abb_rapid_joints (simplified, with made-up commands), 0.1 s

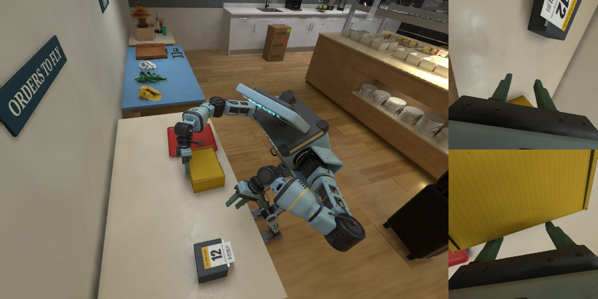R joints 133 11 -93 59 -75 81 47, 645 -23 74, 7 25 -97, -3 97 24, 88. L joints 145 71 -94 134 -105 79 -28, 492 293 126, 61 -3 -79, 79 -3 61, 46. Torso joints 319. Base. Camera 712 734 893, -25 -69 -68, -95 30 5
T_ROB_R: MoveAbsJ [132.9,10.7,-92.9,59.3,-74.5,80.8,46.8], v10, fine, tool0;
T_ROB_R: g_MoveTo 88.2;
T_ROB_L: MoveAbsJ [145.2,71.4,-93.8,133.7,-105.2,78.8,-28.2], v10, fine, tool0;
T_ROB_L: g_MoveTo 46.3;
Set_torso [319.5];
Set_base [0.0,0.0,0.0];

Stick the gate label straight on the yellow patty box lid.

T_ROB_L: MoveAbsJ [142.3,81.6,-93.3,133.1,-108.9,72.4,-38.2], v500, fine, tool0;
T_ROB_L: g_MoveTo 40.3;
Set_base [0.1,0.2,0.0];
